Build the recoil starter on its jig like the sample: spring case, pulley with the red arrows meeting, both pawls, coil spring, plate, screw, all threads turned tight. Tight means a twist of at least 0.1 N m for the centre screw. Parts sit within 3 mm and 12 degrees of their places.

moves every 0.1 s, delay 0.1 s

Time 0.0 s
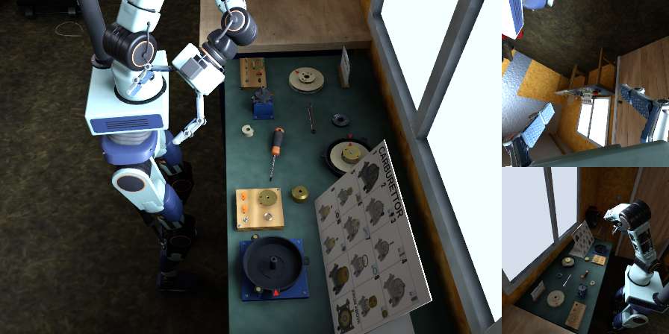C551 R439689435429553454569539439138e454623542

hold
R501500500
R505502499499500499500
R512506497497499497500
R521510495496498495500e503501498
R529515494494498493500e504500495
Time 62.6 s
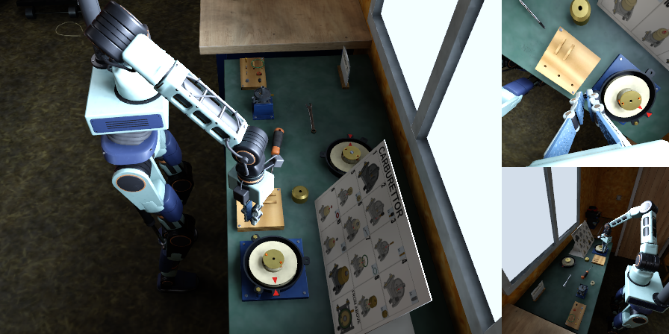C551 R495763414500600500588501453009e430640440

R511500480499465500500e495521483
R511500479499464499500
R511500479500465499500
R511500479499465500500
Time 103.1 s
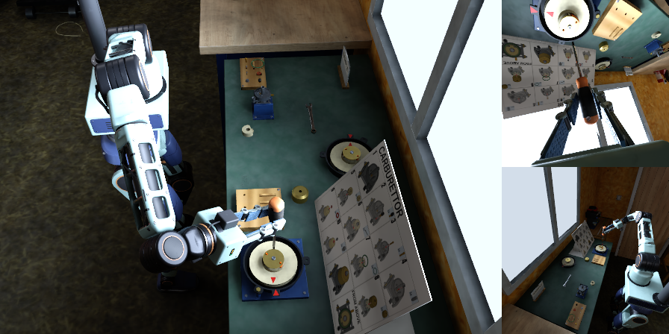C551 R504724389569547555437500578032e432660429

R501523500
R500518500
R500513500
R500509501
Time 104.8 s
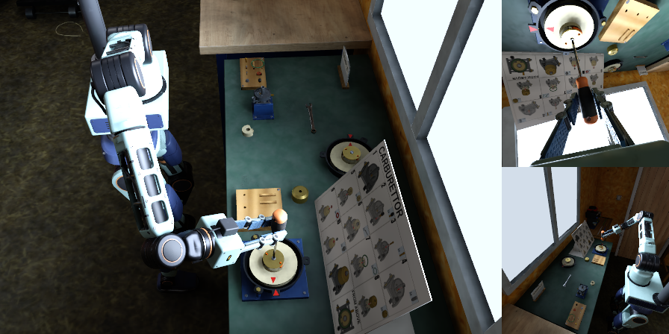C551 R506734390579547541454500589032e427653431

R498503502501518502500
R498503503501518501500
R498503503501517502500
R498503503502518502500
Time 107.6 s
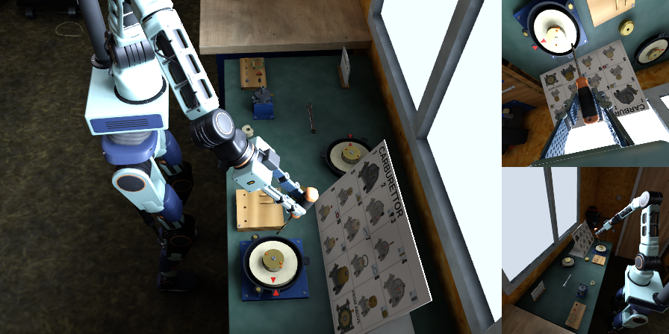C551 R523725405558582497504500600032e440621468

R523512537499479521500
R520514541497478520500
R517516545496477520500
R513518547494478519500
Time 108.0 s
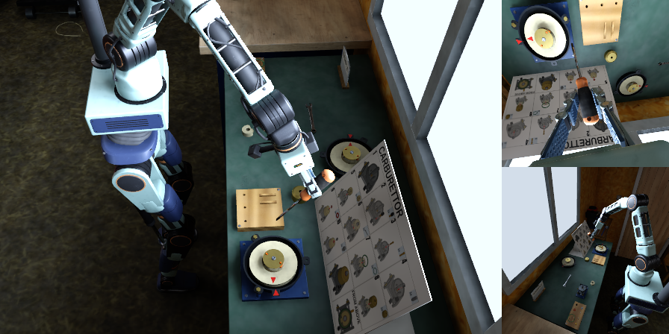C551 R533732425524597508467500594032e456626473

R509519549493478517500
R505519550492478515500
R500520549492478514500
R496521548491479513500
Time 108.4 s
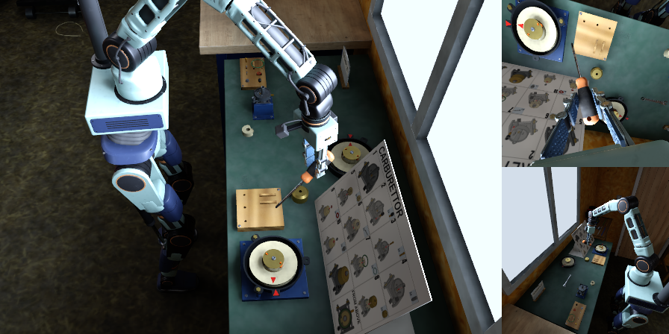C551 R534740446500600499438500579032e466628484

R493522547490480512500e513501529
R489522547489479511500
R486522545489480510500
R483523544489480508500
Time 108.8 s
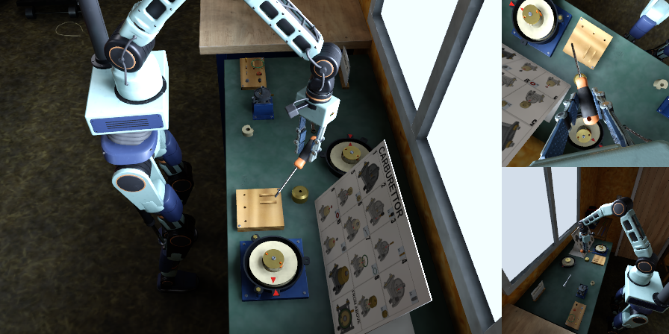C551 R530749463488598483420501559032e471628498

R480524544489480507500
R478523542490480506500
R477524541491480505500
R477525540493481503500
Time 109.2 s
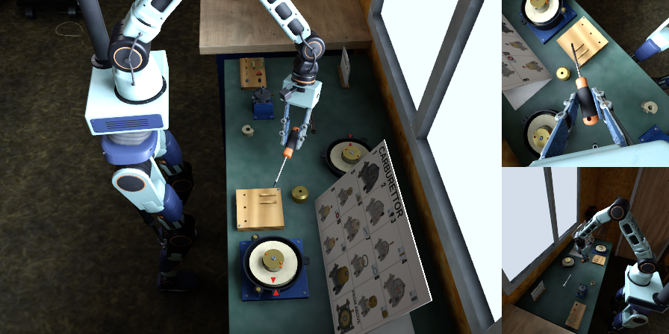C551 R521759482488592464405500532032e472628515

R480526539496485502500e502505528
R487531537499491501500e509512523
R494533530500496501500e515518520
R498531520
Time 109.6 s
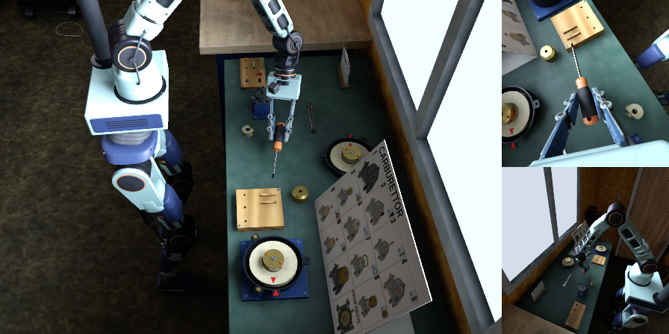C551 R515772497493590458401500517032e475633526

R500524510
R500517503
R500510501
hold
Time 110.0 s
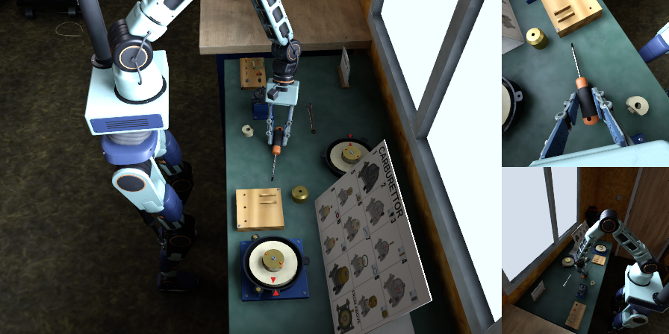C551 R515780500493591458401500516032e479638530

R499501500
hold
hold
R500500500500500500514
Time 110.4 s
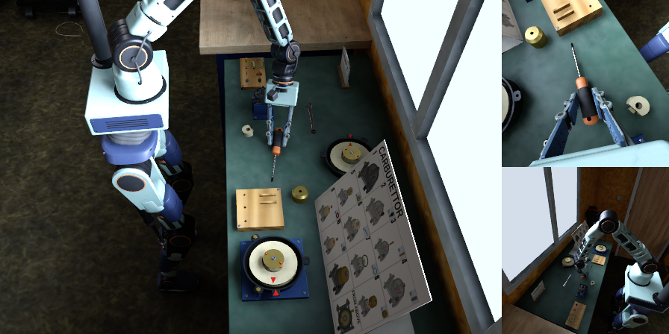C551 R515780500493591458401500516032e479639530

hold
hold
hold
R500495500
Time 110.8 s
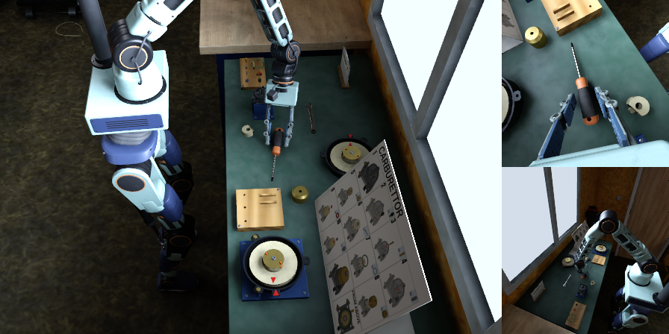C551 R515780500493591458401500516046e479639530

R500483500
R500470500500499499500
R501461500500498497500
R502457499501494493500
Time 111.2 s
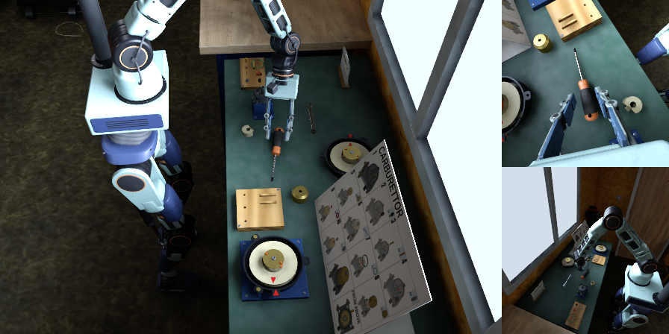C551 R515769500496591458401502515046e472630528

R504456499504487486500
R505459500508482481500
R504467502514480482500
R504475503516481486500
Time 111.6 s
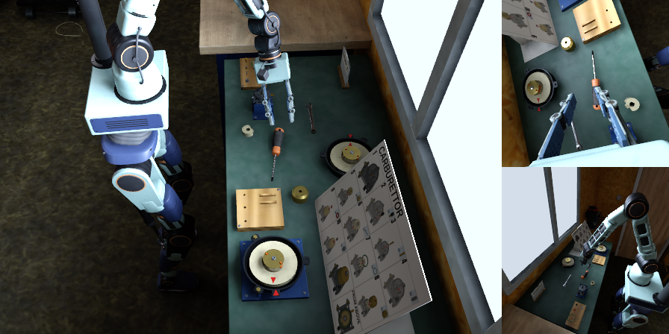C551 R517751500530593477405528490046e449614520

R504483501512487492500
R504490500508492497500
R503494500507493499500
R502494499506494499500
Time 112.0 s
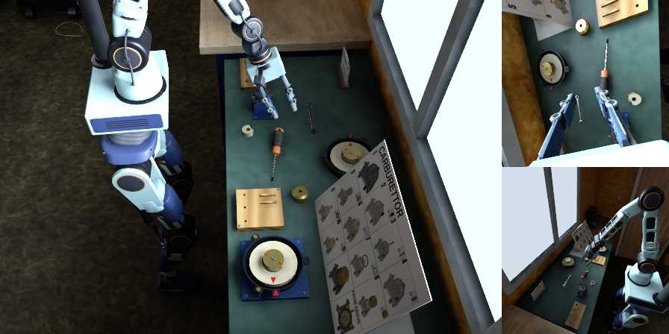C551 R518747501536593493408535482046e440611507

R501496499504497499500
hold
hold
hold
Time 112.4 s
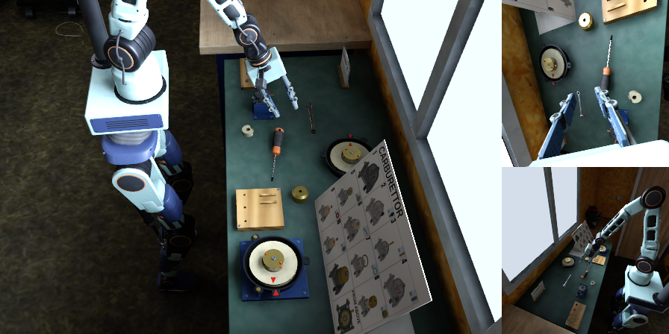C551 R518746501537593497409536481046e439610503

hold
hold
hold
hold
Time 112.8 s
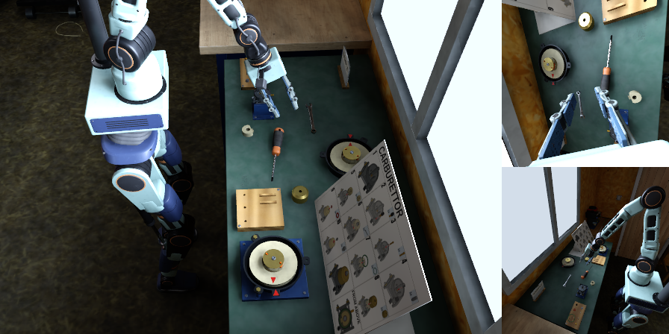C551 R518746500537593497409536481046e439610503

hold
hold
hold
hold
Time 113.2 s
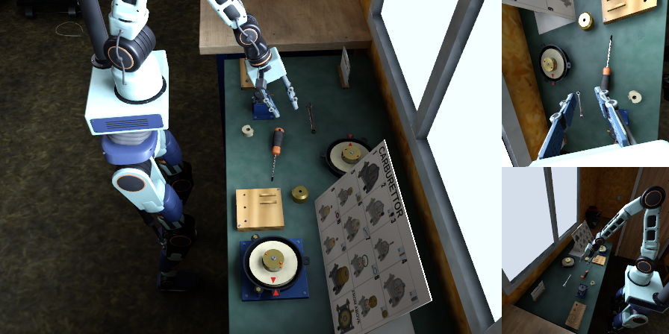C551 R518746500537593497409536481046e439610503

done
